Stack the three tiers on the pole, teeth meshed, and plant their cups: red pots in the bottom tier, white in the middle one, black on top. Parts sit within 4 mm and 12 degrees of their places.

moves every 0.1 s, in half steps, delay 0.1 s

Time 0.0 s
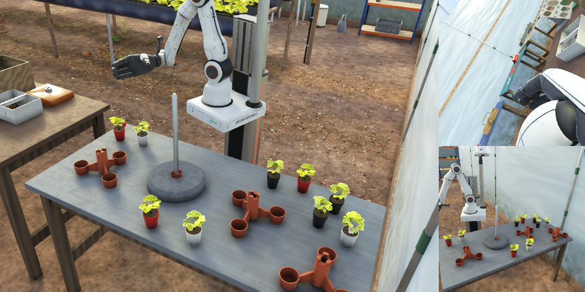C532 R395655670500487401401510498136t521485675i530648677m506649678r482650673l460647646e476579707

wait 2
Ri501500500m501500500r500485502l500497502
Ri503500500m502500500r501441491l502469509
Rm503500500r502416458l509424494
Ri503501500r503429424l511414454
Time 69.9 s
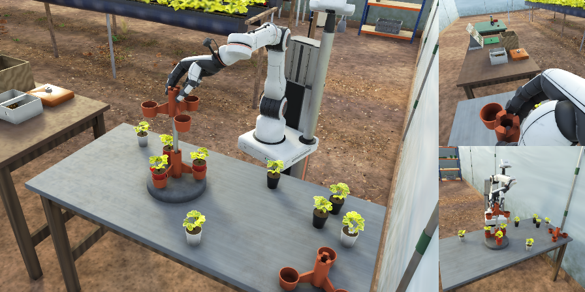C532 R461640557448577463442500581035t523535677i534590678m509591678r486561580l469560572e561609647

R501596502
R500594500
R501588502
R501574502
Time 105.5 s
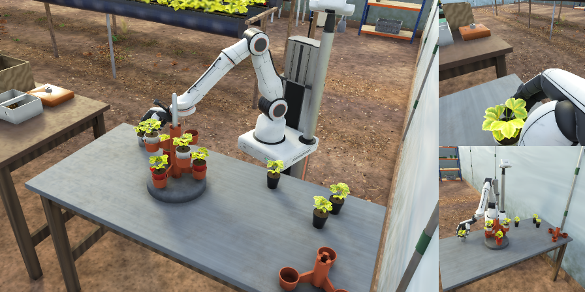C532 R411724629443579478465500594051t522528677i534600678m509601678r486557594l470556584e538614648

Rm500496499r500500496
Rt501510499r500500496l501501496
Rr500500496
Rr500501496l501501497
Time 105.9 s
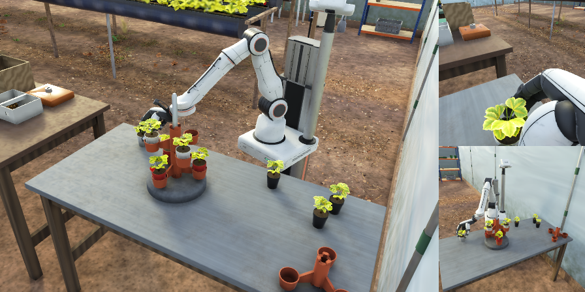C532 R411724629443579478465500594050t521529677i534600678m509601678r486557588l470557579e538614648

Rr500501496l500501497
hold
R502486499r499501496l500501497
R502464499
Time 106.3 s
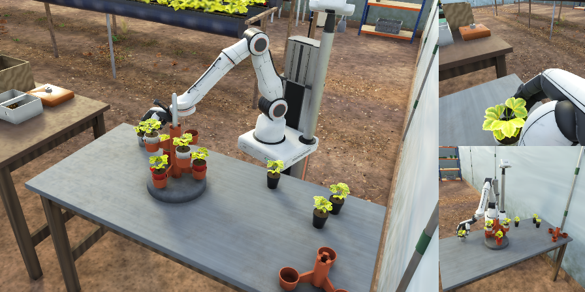C532 R412724629443579478465500594050t521529677i534600678m509601678r486558584l470558576e538614648

R510440493t502510498r500501497l500501497
R527424482500496500500r500502498l500501498
R545416469500494500500
R559418461500492500500
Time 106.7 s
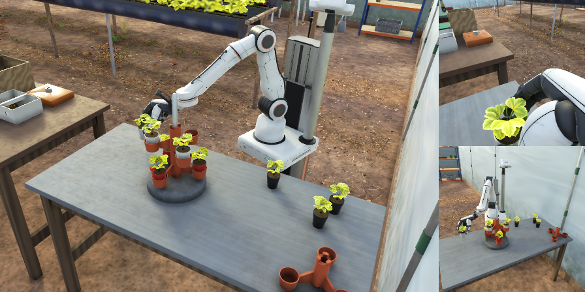C532 R417708625443579477463500593050t522529677i534600678m509601678r486560580l469559572e549610652

R565424454502490499500r499501499
R568426450502490499500
R569428448499490498500
R571432447499490498500
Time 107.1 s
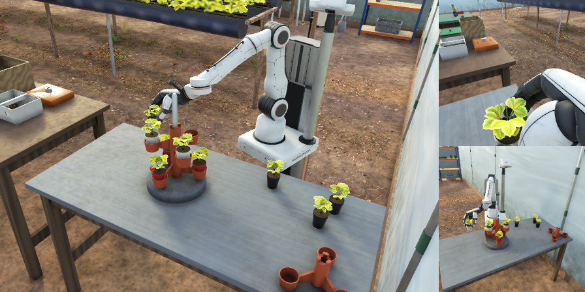C532 R430694616444579475458499591050t522529677i534600678m509601678r485561580l469560572e560608657

R572434444499490498500
R571436443499488498500
R570440441499488498500
R571446438499488498500
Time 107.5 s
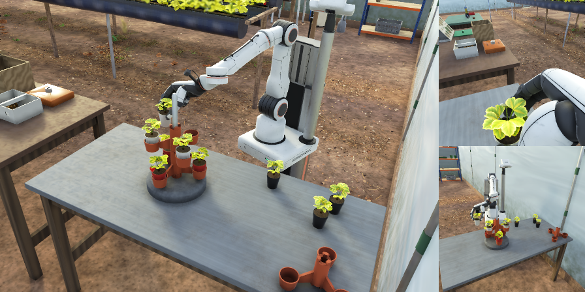C532 R446679603447579471451499587050t522529677i534600678m509601678r485561580l469560572e571608664

R573450433497488499500
R572458431497488499500
R571468429500488500500
R570480425500488500500
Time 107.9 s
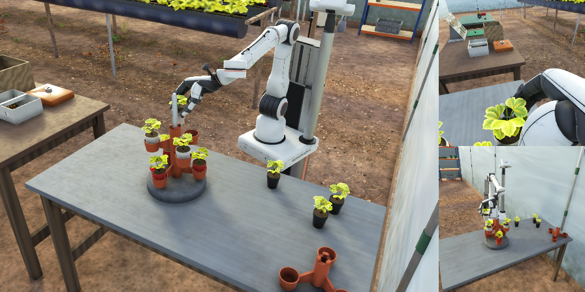C532 R464669587449579466444499583050t522529677i534600678m509601678r485561580l469560572e573608670

R560494432499490498500
R542508451
R523512472499496498500
R509506490
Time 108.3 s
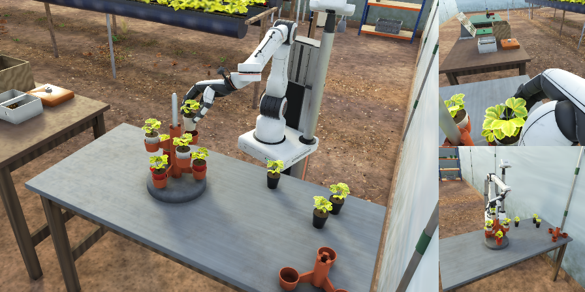C532 R474669576451579464440499580050t522529677i534600678m509601678r485561580l469560572e571608668

hold
hold
R502514504
R504530505
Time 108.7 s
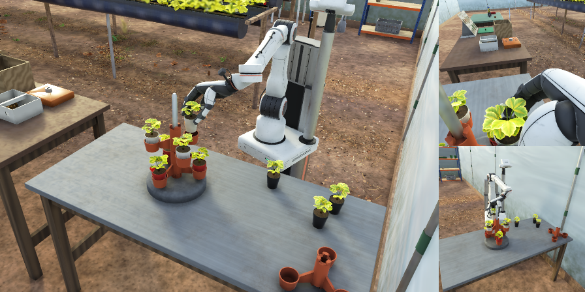C532 R475670575451579464440500580050t522529677i534600678m509601678r485561580l469560572e571608667

R502540504
R501542502
R501538502
R501528502
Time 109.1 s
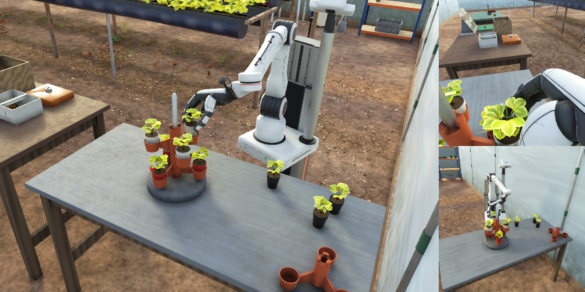C532 R475679575451579464440500580050t522529677i534600678m509601678r485561580l469560572e571608666

R501512502
hold
hold
R499498503t501507499i500495499m500497499
Rt500502500i500498500m500499500
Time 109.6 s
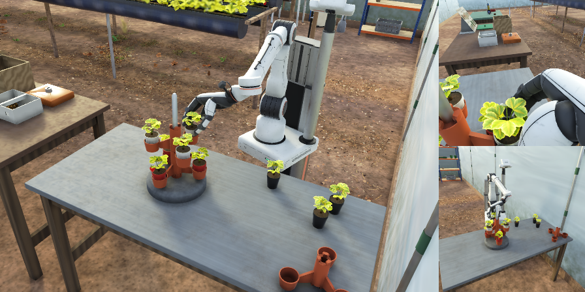C532 R475682575451579463440500580050t522529677i534600678m509601678r485561580l469560572e570608666

Rt500499500i500501500m500501500
Rt500499500i500502500m500502500
Rt500499500i500502500m500502500
Rt500498500i500503500m500503500
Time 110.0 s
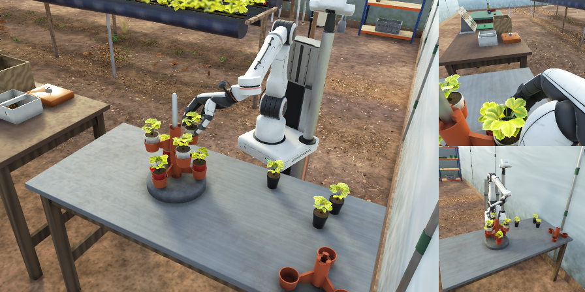C532 R475682575451579464440500580053t521528677i534601678m509602678r485561580l469560572e570608666

Rt500495500i500507500m500505500r500499502l500499502
Rt500496500m500505500r500498506l500500504
Rt500499500r500498505l500498505
Rr500498509l501497508
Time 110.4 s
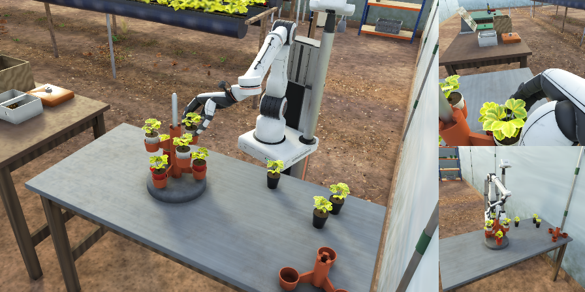C532 R475681575451579464440500580062t521524677i534608678m509607678r485559582l468559574e570608666

hold
Rr500499506l501500504
Ri500499500l501500502
Rr500500503l501500502
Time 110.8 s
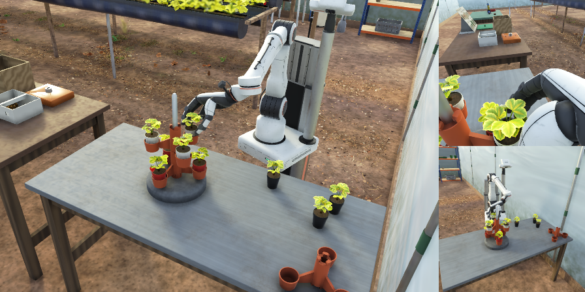C532 R475681575451579464440500580063t521525677i534609678m509608678r486557591l469556582e570608666

hold
R503498503t500498500i500502500m500502500l501499502
R514488511t500496500i500504500m500504500
R529476522
R548466529500498500500
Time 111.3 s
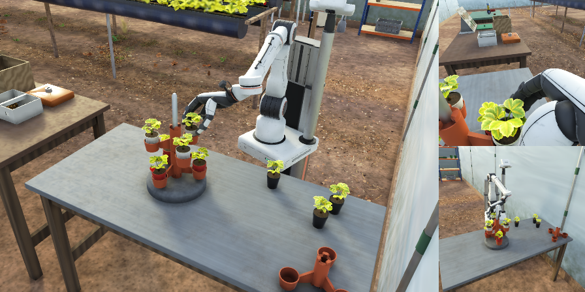C532 R476681576451579464440500580066t521523677i534610678m509610678r486557594l470555585e571608667

R563466529500494500500
R578478509498488501500
R589492485498482501500
R587504459500480500500
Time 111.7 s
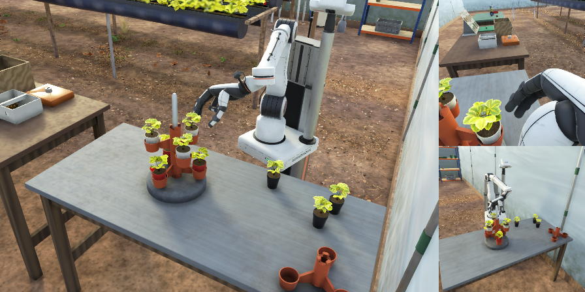C532 R490674581452579461436500577070t521521677i534612678m509612678r486557594l470555585e574610680

R581512440500476500500
R573516428499474498500
R568514422497474499500
R564514417497474499500
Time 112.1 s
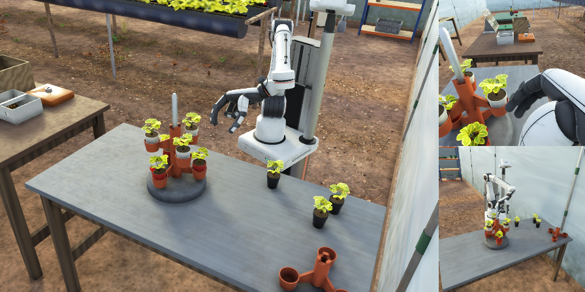C532 R508676569458578453424499565070t521521677i534612678m509612678r486557594l470555585e570610681

R560514417497474499500
R556514414497474499500
R554512410497474499500
R554512409497474499500
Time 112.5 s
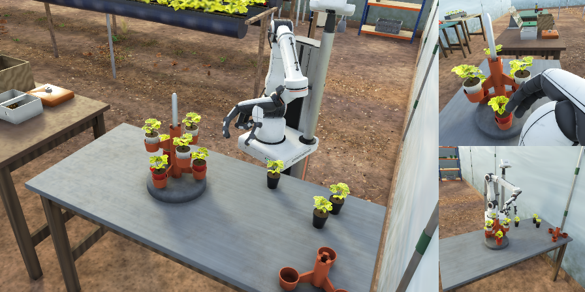C532 R522679550467577446414499551070t521521677i534612678m509612678r486557594l470555585e568608671

R551512412497474497500
R550512410497474497500
R550510410497474499500
R549512408497474499500
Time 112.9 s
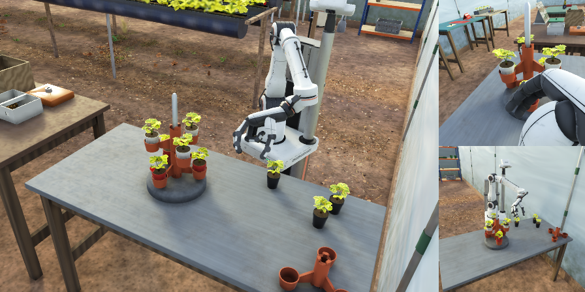C532 R534681530477577440406499535070t521521677i534612678m509612678r486557594l470555585e569608659

R548512411497474499500
R550512410497474499500
R548512411496474500500
R549514408496474500500
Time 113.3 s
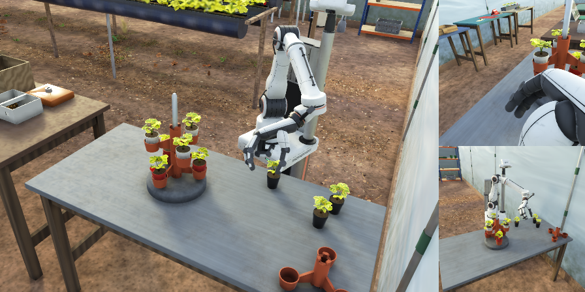C532 R546684510488576437401499517070t521521677i534612678m509612678r486557594l470555585e571609646

R551514408495476498500
R551516412497476497500
R549518413497476499500
R551520412496478500500
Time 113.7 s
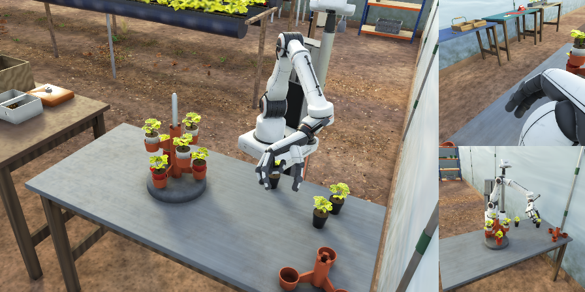C532 R558687490500575434400500500070t521521677i534612678m509612678r486557594l470555585e574613633

R553524413496480500500
R552528414497480499500
R550530415497482499500
R549536417497486497500
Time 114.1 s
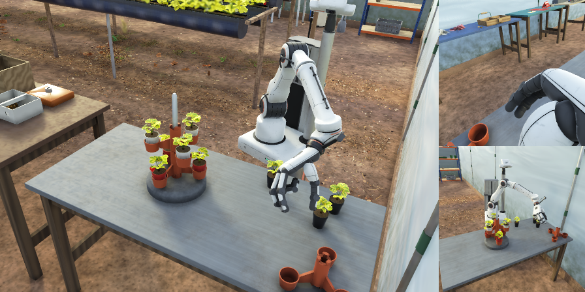C532 R571693468511575435401500483070t521521677i534612678m509612678r486557594l470555585e578622615

R544538426497490499500
R531532442
R520524461496498500500
R509512481
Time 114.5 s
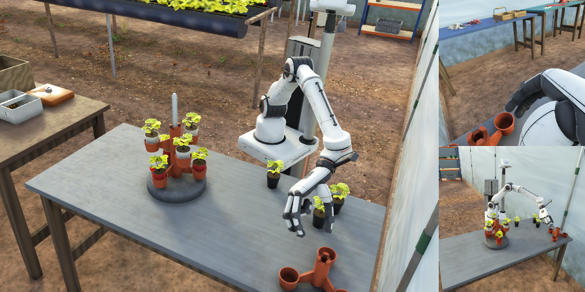C532 R579700455515575436403500478070t521521677i534612678m509612678r486557594l470555585e580629605

hold
hold
hold
R503510492
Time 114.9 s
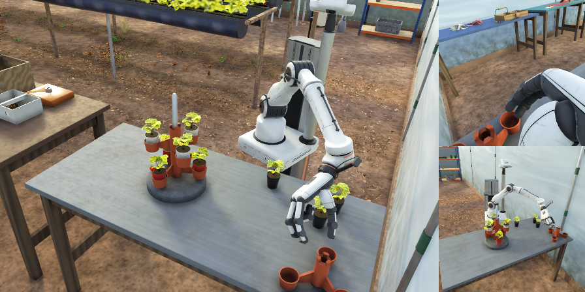C532 R580702452515574434403500477070t521521677i534612678m509612678r486557594l470555585e581631603

R506524480
R509538470
R508538464t500504500i500496500m500497500
R508540464t500506500i500494500m500495500
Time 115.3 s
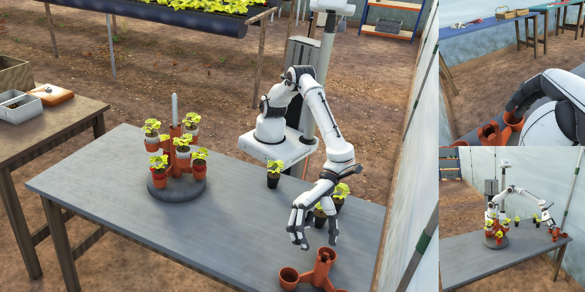C532 R581707448515574435403500477070t521521677i534612678m509612678r486557594l470555585e582636598

R509540466t500506500m500495500
R508532473t500505500i500496500m500495500
R506524478i500497499m500498499r500500499l500500499
R502510490t500508499i499494499m500496499r500500497l500501497
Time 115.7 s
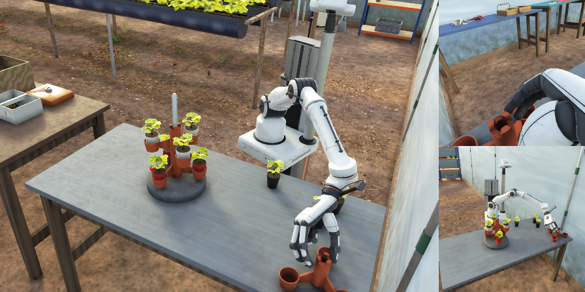C532 R583716440515574435403500477058t521527677i534606678m509607678r486557594l470555585e584646591

Rt500501500i500498500m500499500r500500499l500501500
Rt500506499i500497500m500496500r500500498l500500499
R499498503t500497500i500503500m500500501r500500502l501500502
hold
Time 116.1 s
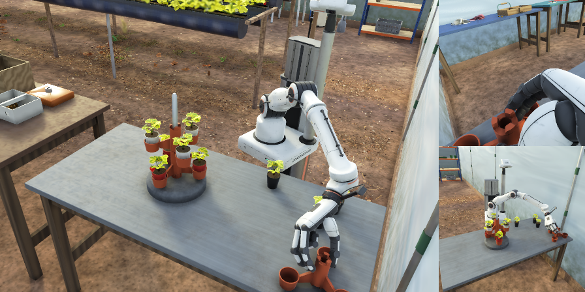C532 R584718438515574434403500477049t522532676i534601678m509603678r486557592l469556584e584648589

Rm500502500
hold
R500494504
hold
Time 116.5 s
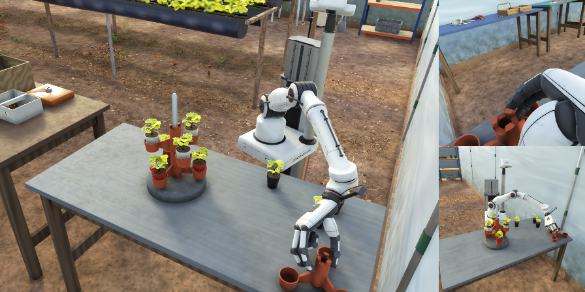C532 R583718438515574434403500477054t521529676i533604678m509604678r486557594l470556585e584648589

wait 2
Rt500502500i500498500m500498500
Rt500505500i500496500m500495500
hold
Rt500504500i500496500m500495500
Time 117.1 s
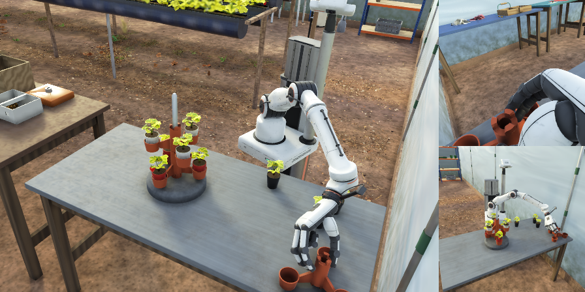C532 R583718438515574434403500477048t522532676i533602678m509601678r486557594l470556585e584648589

Rt500498500i500496500m500495500
Ri500496500m500495500
Ri500496500m500495500
Ri500496500m500495500
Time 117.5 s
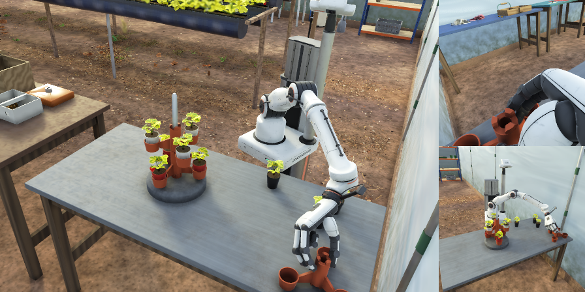C532 R583718438515574434403500477043t521531676i533596678m509594678r486557594l470556585e584648589

Ri500496500m500495500
Ri500496500m500501500
Ri500496500m500502500
Ri500496500
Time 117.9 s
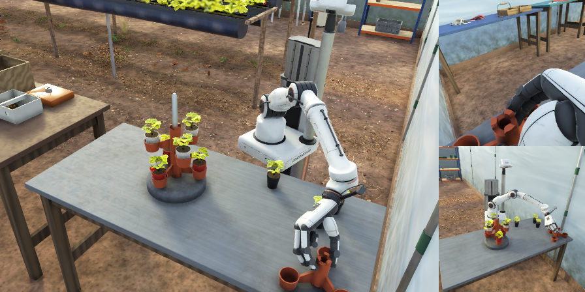C532 R583718438515574434403500477041t521530676i533592678m509593678r486557594l470556585e584648589

Rt500504500i500499500m500497500r500500499l500500499
Rt501511499i499497499m500494499r500500496l500500497
Rt501512498m500494498l501500496
Rt500509499r500500496l501501496
Rt500510498i500495498r500500496l501501496
